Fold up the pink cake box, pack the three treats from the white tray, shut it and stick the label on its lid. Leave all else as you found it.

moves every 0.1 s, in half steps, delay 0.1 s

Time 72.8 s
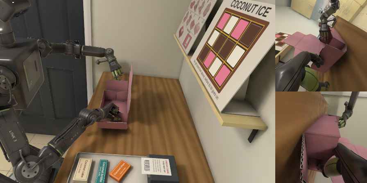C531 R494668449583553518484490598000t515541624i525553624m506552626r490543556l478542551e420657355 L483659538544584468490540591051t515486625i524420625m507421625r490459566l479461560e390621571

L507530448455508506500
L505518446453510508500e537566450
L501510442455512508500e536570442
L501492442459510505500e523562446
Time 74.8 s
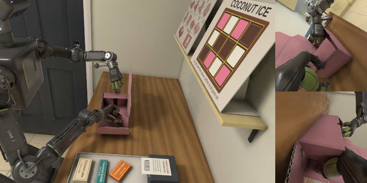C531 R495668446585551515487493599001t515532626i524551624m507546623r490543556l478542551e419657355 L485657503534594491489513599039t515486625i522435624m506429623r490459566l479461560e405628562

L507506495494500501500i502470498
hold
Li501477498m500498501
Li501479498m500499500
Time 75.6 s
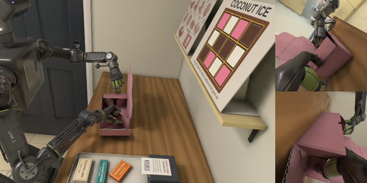C531 R497668445585551513489494599001t515533626i524551624m507546623r490543556l478542551e418658354 L485657504533591476489528595046t515481625i524421626m507420627r490459566l479461560e401632562

L500502472456498500500i500484499m500504499
R493504509 L507506459468500500500i500483499m500503499
L510510453i501480500
L510512453512500502500
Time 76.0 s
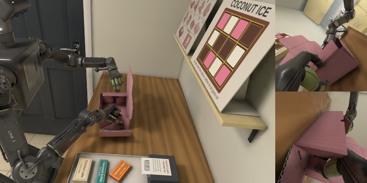C531 R497668444585551513489494599001t515532626i524551624m507546623r490543556l478542551e418657354 L485656501534580451487556582040t515481625i523428624m507425626r490459566l479461560e397640559

L508516455534500504500i501472501m500498500
R498498500500500500500 L497494506492500499500
Li502467501
R498498504 Li501481499m500499500
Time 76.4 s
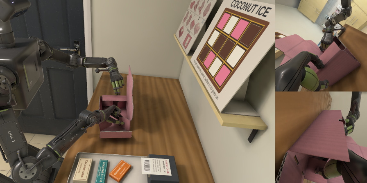C531 R498668443585551511490494599001t514532626i523550624m507546623r490543556l478542551e418657354 L486657497532582453488553584042t515481625i523423625m507426625r490459566l479461560e399639558

Rt505534485i498493496m498487492 Li500508501
Li499519501m500500501
Li499519501
Rt505533485m499486491 Li500512500
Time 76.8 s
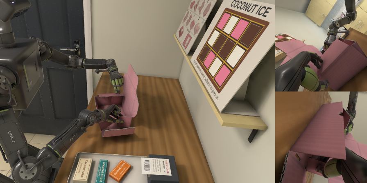C531 R497668444585551512490494599000t514535625i523548623m506548623r490543556l478542551e418657354 L486657498533579449487557581047t515481625i524414626m507425625r490459566l479461560e398640558

Lt500499500i500508499m500501500
Li500505499
hold
hold
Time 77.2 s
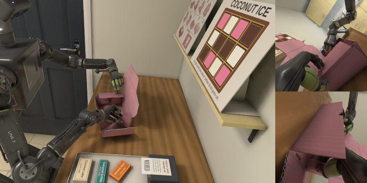C531 R497668444585551512489494599000t514535625i523548623m506547623r490543556l478542551e419657354 L486657499533579449487557581039t515481625i524427625m507426626r490459566l479461560e398640558

hold
hold
R501502490502488500500 L498500500
R502504482504476501500 L498502500
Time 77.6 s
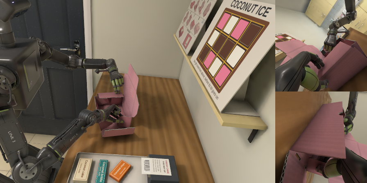C531 R497668444585551513488494599000t514535625i523548623m506547623r490543556l478542551e419657354 L486657499533580449487557581039t515480625i524427625m507426626r490459566l479461560e398640558

R503506476504472501500 Li499500500
R503508474504474501500i498494497m499485490 L500502498
R505512478502482500500 L500502498
R506516485502490498500 Li500499500
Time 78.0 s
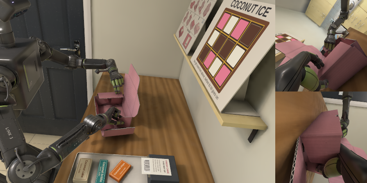C531 R498667440580551530470491595000t513535625i523548622m505548623r490543556l478542551e426641341 L486657499534579449487557581039t515480625i523427625m507426626r490459566l479461560e398640558

R503516490 L498500498
R503516492
hold
Li501501500
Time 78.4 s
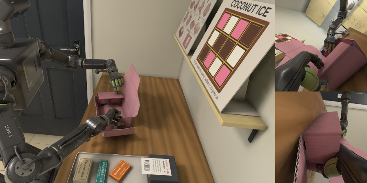C531 R498667439580552532468491594000t513535625i523548622m505547623r490543556l478542551e427639340 L485657499534579449487557581040t515480625i523426625m507426626r490459566l479461560e398641558

hold
Ri499496499m499484490
L499498508t500496499i500501500m500503499
L493492527t501492499i500503500m500505499r500500499l500500499
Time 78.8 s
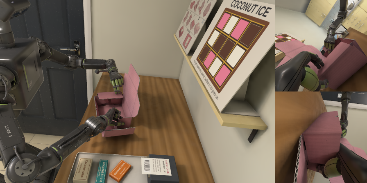C531 R498667439580552531469491595000t513535625i523547622m506547622r490543556l478542551e427639340 L485657499534579449487557581039t515480625i524426625m507426626r490459566l479461560e398641558

L487486543r500500498l500499498
L482482550t500493499i499504499m500503499r500500497
L476474547502496502500t500493499i499505499m500504499l501499498
L466466542503490504500t499504501i500502501m500499501r500500502l500500501
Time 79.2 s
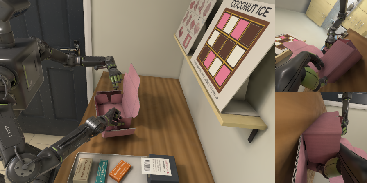C531 R498667439580552532468491594000t513535625i523548623m506547622r490543556l478542551e427639340 L482654508534580450487557581026t516471623i523429625m506431624r490459563l478460558e394638561

L462460527509480507500i501500501m500498501r500500502
L461458507514468514500r500500502
L461458489516458516500r500500501
L465462477516458516500l501501501e455414541
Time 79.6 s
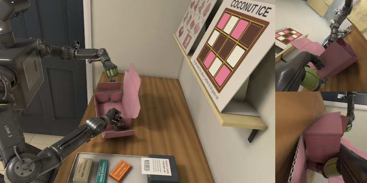C531 R498667439580551532468491594000t513535625i523548623m506547622r490543556l478542551e427638340 L474646513535586463467548581031t515476624i524430626m507430625r490460565l478460559e383630569

L467466472514458516500e470418530
L470472466512458518500
L473476462508458517500
L475480459508456515500
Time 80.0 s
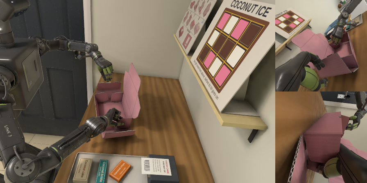C531 R498667439580551532468491594000t513535625i523548623m506547622r490543556l478542551e427638340 L467640508533593483439534571031t515476625i524430625m507430625r490460566l479461560e376614576

L474484448506452515500
L476488436502446518500e589542469
Rt507532486i498494497m498484489 L479494427499444526500
L482502419500446534500
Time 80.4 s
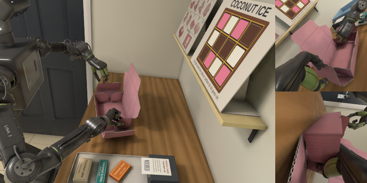C531 R498667439580551532468491594000t514535625i523548623m506547622r490543556l478542551e427638340 L461638497524597497414523545031t515476625i524430625m507430625r490460566l479461560e387618573

L481510411500442528500e668532386
L479516411504438517500e653502376
L480522423502444502500e615484392
L484526433499456492500e587450418
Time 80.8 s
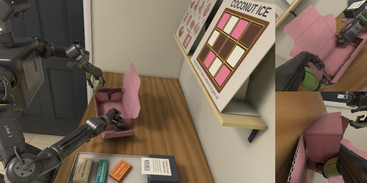C531 R498667439580551532468491594000t514535625i522548623m506547622r490543556l478542551e427638340 L456640479508600503400508505031t515476625i524430625m506430625r490460566l479461560e420625551

L489538444498464488500e571430434
L498554455498470486500e556436441
L504564466498476486500e539462444
L506562481497486492500e521482464
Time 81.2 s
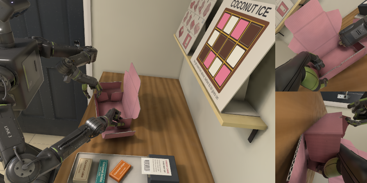C531 R498667438580551532468491594000t514535625i522548623m506547622r490543556l478542551e427638340 L455650467517598506404518479031t515476625i524430625m506430625r490460566l479461560e436613536

L509556493498494498500e510490487
L512554503e502496498
L509542505
L503520504
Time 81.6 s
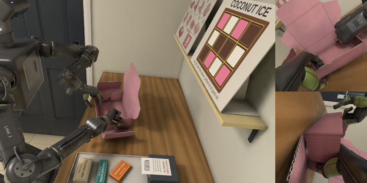C531 R498667438579551532468491594000t514535625i522548623m506547622r490543556l478542551e427638340 L457662466519598506405520475031t515476625i524430625m506430625r490460566l479461560e439610531

Rt505533486i499495498m498484489 L500504502
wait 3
Lr500500501
L499500504
L501500504
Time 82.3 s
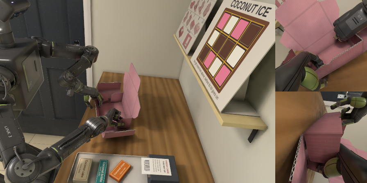C531 R498667439579552532468491594000t513535625i522548623m506547622r490543556l478542551e427639340 L457664466519598506405520475031t515476625i524430625m506430625r490460566l479461560e439611531

hold
Lr499500500
hold
Lt500495500i500505500m500505500
Lt500494500
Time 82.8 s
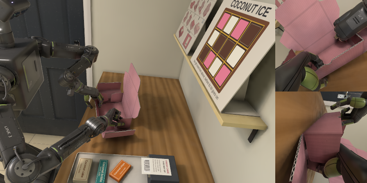C531 R498667439579552532468491594000t513535625i522548623m506547622r490543556l478542551e427639340 L458664467519598506405520475031t515476625i524430625m506430625r490460566l479461560e438611532

Li500506500m500505500r501500500
Lt500495500i500506500m500505500
Lt500496500i500506500m500505500
Lt500495500i500506500m500505500
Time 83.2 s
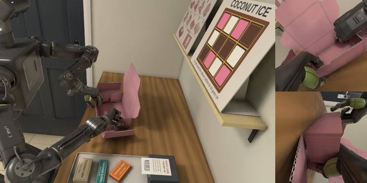C531 R498667439579552532468491594000t513535625i522548623m506547622r490543556l478542551e427639340 L458664467519598506405520475016t515469625i524438626m506437625r490460566l479461560e438611532

Lt500495500i500506500m500505500
Lt500495500i499501500m500505500
Lt500495500i499500499m500501500
Ri499497498m498483488 Lt500495500m500499500
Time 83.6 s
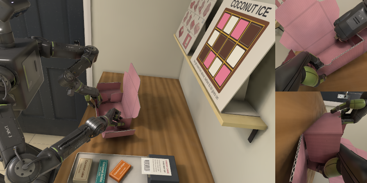C531 R498667439579552532468491594000t513535625i522548623m506547622r490543556l478542551e427639340 L458664467519598506405520475006t515463625i524442626m507442626r490460566l479461560e438611532

Lt500495500
Lt500497499i500503500m500503499
Lt501489495i499507498m499508497r500500498l500499498
R499514504500498500500 L503508504499498504500t502480490i498512496m499513494r500500497l501500497
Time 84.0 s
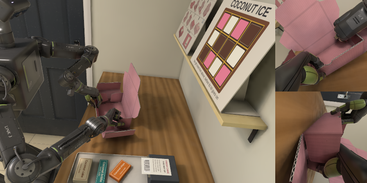C531 R498667439579552532468491594000t513535625i522548622m506547622r490543556l478542551e427639340 L458664467519598506405520475001t515458624i524442626m507442626r490460566l479461560e438611532

R499512506499498504500 L509518507497498508500t504474486i497515494m499515492l501500497
R499510506499500504500 L513516510496498514500r500500497l501500497
R499510504499500504500 L515508508496498520500t504473486i498512495m498513494r500500497
R498510504499498504500 L517502506493498523500m498512494l500500498
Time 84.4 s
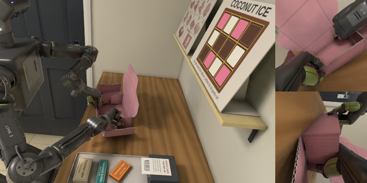C531 R498668439578554531468491594000t513535625i522548622m506547622r490543556l478542551e428638340 L459667468511599504404512473000t515458623i523445625m508445624r491460562l479461556e437612534

R498510502499498504500 L517500506493500523500r499500497l500500498
R495510509499502504500 L512500516496504516500e489482527
R494508517500508502500 L509502525499508508500i498510496r500499497l500499498e484484534
R493508525500510502500 L506502535500508502500
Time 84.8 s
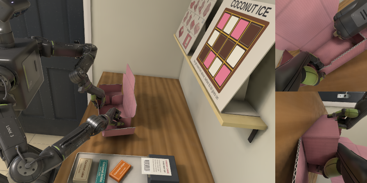C531 R497668440577556530469491595000t513535625i522549623m506547622r490543556l478542551e428639341 L461666470498600500403498475000t515458623i524446624m508445625r490460559l479461553e435610539

R493506525500510502500t508533485 L503502539500508500500
R491504527500510502500 L503502539500510500500r499499499l500499499
R491504525500510500500 L503502537500510500500
R491506523500510500500 L502502534500510500500
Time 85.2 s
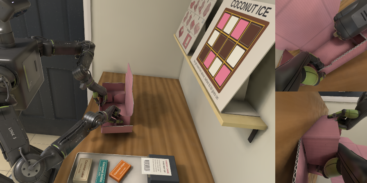C531 R496669445579556524476491597000t513535625i522549623m506547622r490543556l478542551e426646346 L463666477498600500402498482000t515458623i524446625m508445625r490459557l479459552e430608547

R493504521502510502500 L502500532502510500500r500499499l500499499
R496504516t507532486m498481487 L501500522
R497506506500502502500
hold
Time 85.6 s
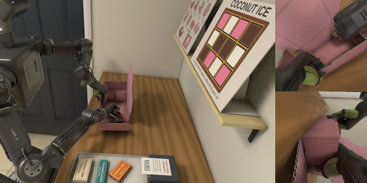C531 R495668449580556520481491598000t513535625i522550623m506548622r490543556l478542551e425651352 L463666482498600500401498487000t515458623i524446625m508445625r490458556l478458551e425607553

hold
hold
R502504500500502502500 L502500502500502498500
R502502500499504504500 L506500503500504498500
R504502501501504504500 L508500501501504496500
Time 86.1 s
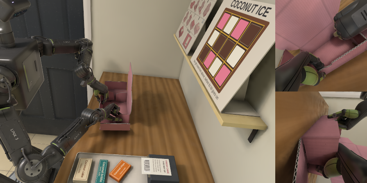C531 R495668448580556520482491598000t513535625i522549623m506548622r490543556l478542551e425652352 L463666482498600501401498487000t515458623i524446625m508445625r490458556l478458551e424607553

R504502501502504502500 L510500501501504496500
R502508498501504490500 L506500499
R498512500503504478500
R498512500504502484500
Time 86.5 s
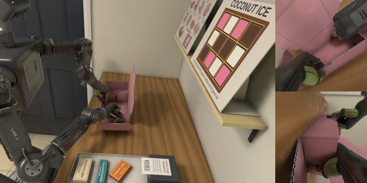C531 R496668448582554518484491598000t513535625i522549623m506548622r490543556l478542551e423653353 L465666483500600501401500490000t515458623i524446625m508445625r490458556l478458551e424607554

hold
R496514498501500496500t505535484i499491496m499489494
hold
hold
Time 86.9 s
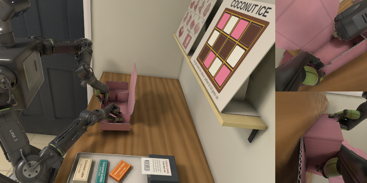C531 R496668448585549518485491598000t514535625i522549623m506548623r490543556l478542551e421655353 L465666483500600501401501490000t515458623i524446625m508445625r490458556l478458551e424607554

Lt503478490i498508497m498510495r500499500
L500498498t501492497i499503499m499503498
L500496498t500501500i500499500m500499500r500501500
L500488498t500503500i500497500m501497500r500501500
L498462498t500504500i500495500m501495500e502478502
L498436500500502498500t500518500i500483500m500484500r500501504l500502504e499460508
